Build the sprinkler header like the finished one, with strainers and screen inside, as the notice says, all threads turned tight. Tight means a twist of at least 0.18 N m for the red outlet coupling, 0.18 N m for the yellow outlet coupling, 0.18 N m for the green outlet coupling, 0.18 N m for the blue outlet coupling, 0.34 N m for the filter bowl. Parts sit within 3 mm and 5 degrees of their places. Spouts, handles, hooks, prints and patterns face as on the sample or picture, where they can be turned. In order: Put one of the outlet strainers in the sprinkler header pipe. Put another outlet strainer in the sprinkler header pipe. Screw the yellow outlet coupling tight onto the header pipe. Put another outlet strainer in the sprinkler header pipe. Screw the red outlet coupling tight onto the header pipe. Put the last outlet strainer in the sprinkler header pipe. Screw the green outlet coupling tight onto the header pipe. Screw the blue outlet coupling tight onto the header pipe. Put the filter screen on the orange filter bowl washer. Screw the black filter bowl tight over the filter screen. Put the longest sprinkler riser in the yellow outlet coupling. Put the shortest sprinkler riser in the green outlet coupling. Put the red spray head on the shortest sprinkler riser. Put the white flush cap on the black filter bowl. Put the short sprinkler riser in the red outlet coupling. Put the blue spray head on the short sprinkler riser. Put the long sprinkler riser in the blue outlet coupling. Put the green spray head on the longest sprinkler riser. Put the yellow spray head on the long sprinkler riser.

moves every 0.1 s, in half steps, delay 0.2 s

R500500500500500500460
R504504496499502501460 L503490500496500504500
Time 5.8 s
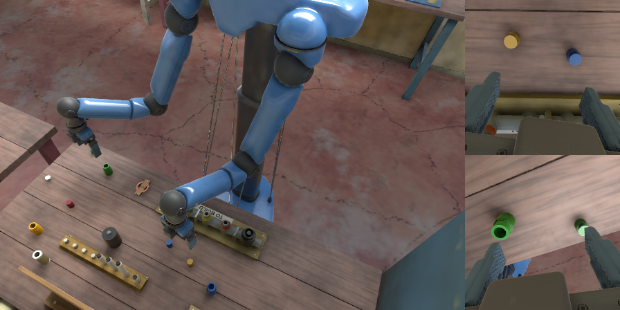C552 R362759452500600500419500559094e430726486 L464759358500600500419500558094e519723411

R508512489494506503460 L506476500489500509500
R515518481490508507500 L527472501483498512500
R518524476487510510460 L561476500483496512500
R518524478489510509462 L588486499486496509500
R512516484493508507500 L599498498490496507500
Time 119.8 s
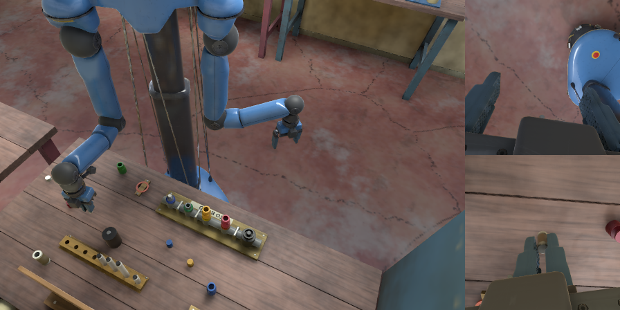C552 R373773391500600500402500519012e388733467 L567769473500600500405500468094e490733475

R500474500e500474500 L500474500e500474500
R500460500e500462500 L500460500e500462500
R500452500e500458497 L500452500e503458500
R500450500e500458497 L500450500e503458500
R500456500e500458500 L500456500e500460500
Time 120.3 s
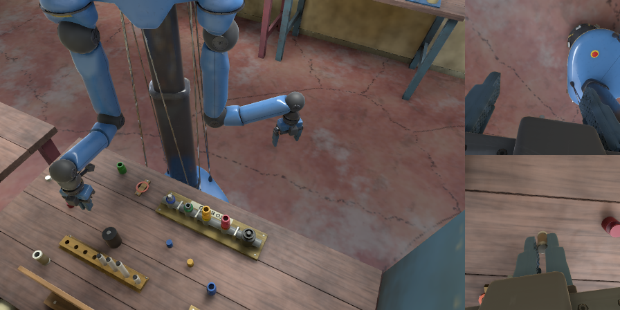C552 R373767391500600500402500519012e388728467 L567764473500600500405500468094e490728475

R500468500e500460503 L500468500e497460500
R500484500e500472503 L500484500e497472500
hold
R500500500
hold
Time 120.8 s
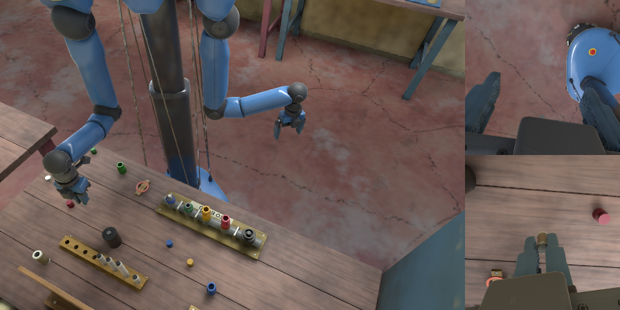C552 R373757391500600500402500518012e388718467 L567754473500600500405500468094e490718475

hold
B500501500
B500504499
B502509497
B503517495
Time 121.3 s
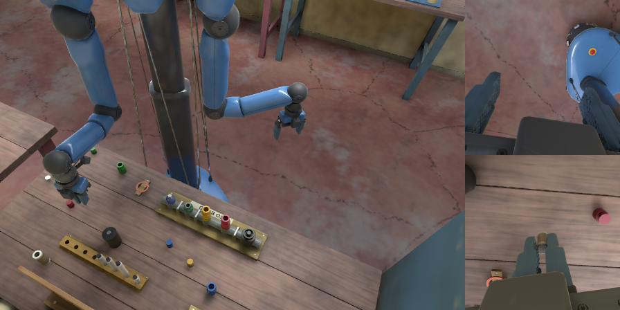C552 R374758391500600500402500519012e388718467 L567754473500600500405500468094e490718475

B505525492
B506532490
B508538488
B509543486
B510548484
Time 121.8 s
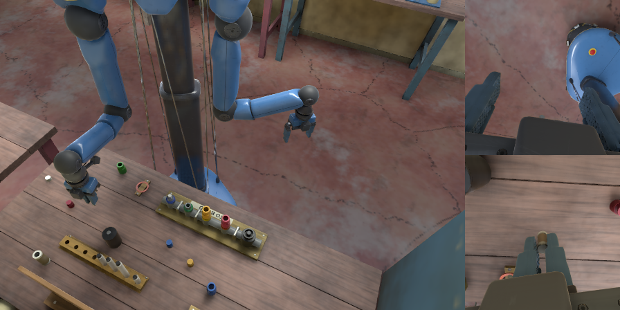C552 R383758391500600500402500521012e398718467 L579754468501600500404500470094e501718472

L500500500 B511552483
B511556482
B512559482
B513561481
B513562480
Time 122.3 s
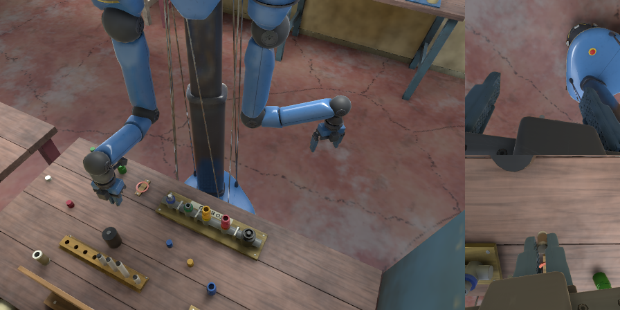C552 R406758391500600500404500528012e425718465 L607754454500600500403500477094e527718464

B512561480
B512560481
B512558481
B512555482
B511551483
